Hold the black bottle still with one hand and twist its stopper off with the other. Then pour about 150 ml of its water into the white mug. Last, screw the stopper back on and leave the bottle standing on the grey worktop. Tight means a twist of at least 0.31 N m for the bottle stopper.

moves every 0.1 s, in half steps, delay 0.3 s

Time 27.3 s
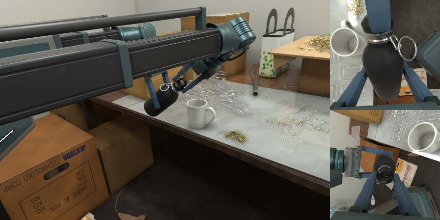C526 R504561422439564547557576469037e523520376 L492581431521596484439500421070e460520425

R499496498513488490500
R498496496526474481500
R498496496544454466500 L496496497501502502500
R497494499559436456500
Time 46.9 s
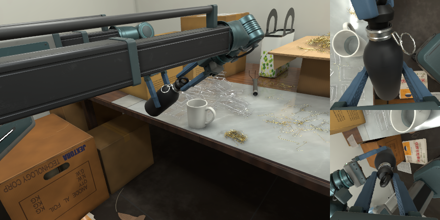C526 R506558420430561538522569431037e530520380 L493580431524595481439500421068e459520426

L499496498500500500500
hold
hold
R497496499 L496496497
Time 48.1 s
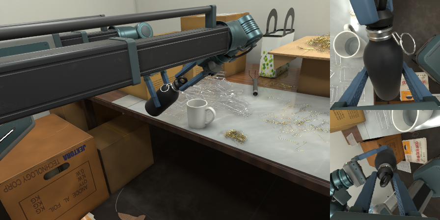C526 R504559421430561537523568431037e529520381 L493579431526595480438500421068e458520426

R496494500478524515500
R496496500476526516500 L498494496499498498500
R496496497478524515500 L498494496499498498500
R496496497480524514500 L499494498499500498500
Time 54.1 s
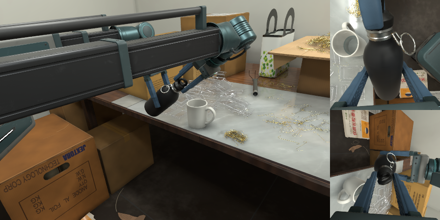C526 R505560422440564547468426560037e523520376 L492580431523596482438500421068e459520426

R495494498440566551500
R497494499440564551500
R497494499438564552500
R496494500438566552500
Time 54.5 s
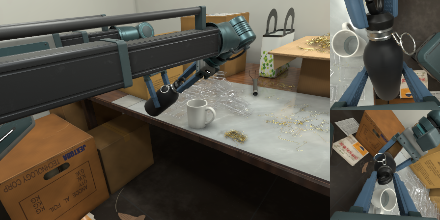C526 R505561422440565547528462588037e523520376 L492580431523596482438500422068e459520426

R495494498440566551500
R496494497439564549500
R497494499440564551500
R497494499441564548500
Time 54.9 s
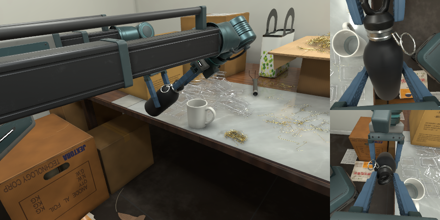C526 R505561422440565547572519566037e523520376 L492580431523595481438500421068e459520426

R496494500451552541500
R497494499462540531500
R497494499468534526500
R496494497470532525500
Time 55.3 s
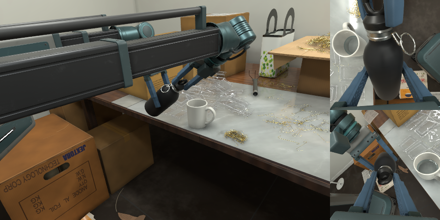C526 R504561422440565547577563512037e523520376 L492580431523595481439500421068e459520426

R497494499475528523500 L499496498
R497494499482520518500
R497494499490512511500 L499496498504498498500
hold
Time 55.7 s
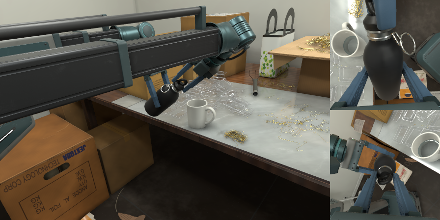C526 R504561422440565547564574481037e523520376 L492580431523595480438498422068e459520426

hold
R497494499499502503519
hold
hold
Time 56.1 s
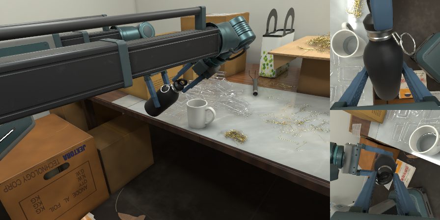C526 R504561422440565547561575475037e523520376 L492580431523595480438498422068e459520426

hold
hold
hold
R502496495
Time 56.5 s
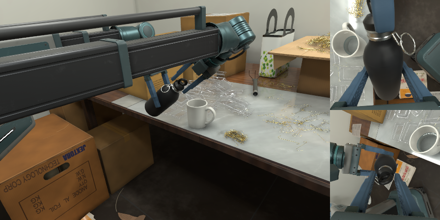C526 R504560422439564547560576474056e523520377 L493580431523596482439500421068e459520426

R510490489502500504500 L497498499502500504500
R522484481503502507500 L496500502504500505500
R537478467505502511500 L493500508505496506500
R546472458506502513500 L488498517504492505500
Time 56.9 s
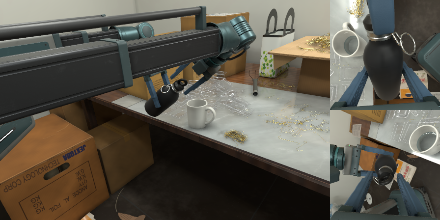C526 R505560421439563547559576474056e524520376 L492580431523596482439500421068e459520425

R536478465504502509500 L482492533497484495500
R514486478503500505500 L476486547492476484500
R497492488 L473480550490474478500
R491496491 L474476548490474478500
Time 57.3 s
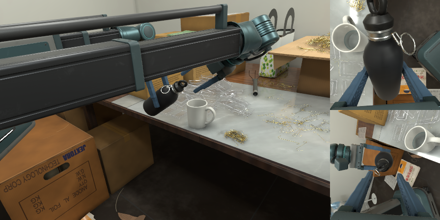C526 R514556414435557550553582476056e534520368 L490580435522596485444500417068e458520427

R489496492 L475474550491474477500
R487496491 L476472551491474476500
R487498491 L476470551492474475500
R484498490 L476466551495476476500
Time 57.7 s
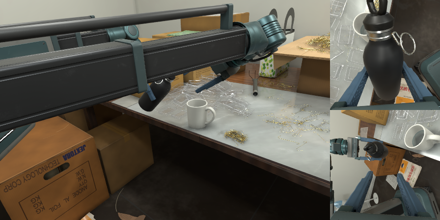C526 R513555412434556550552582476056e534520366 L485576447541590484462501408068e444520437

R484496490 L475464550495476476500
R484498490 L476462551495474476500
R486498489 L476462551497474475500
R484498490 L475458554500474476500
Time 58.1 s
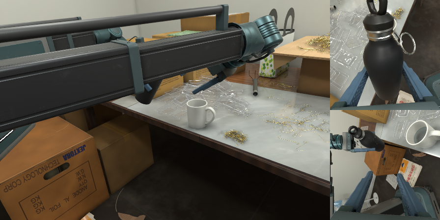C526 R510555410434556550552582476056e531520364 L480570458560579489480501402068e430520443

R484498490 L475456554500474476500
R486498489500500500500 L474454552501476475500
R489498490 L474452552501476475500
R489498492 L472450553501474475500
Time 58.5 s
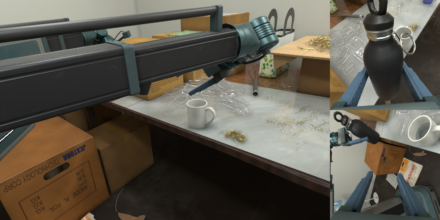C526 R507556409434556550552582476056e528520363 L475562471575566501500501400068e418520447

R490498494 L472450553504474476500
R490498494 L473450550505476478500
R493496494500500500500 L479454543504480480500
L481462535503484483500
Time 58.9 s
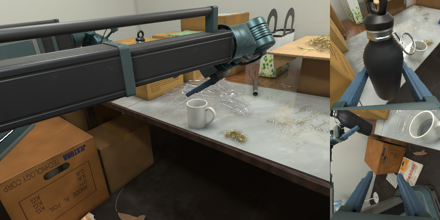C526 R505556407434557550552582476056e526520361 L469552483584551517520501402068e409520448

L486472522504488489500
L490482511504494494500
L495490504
L498494501499498498500
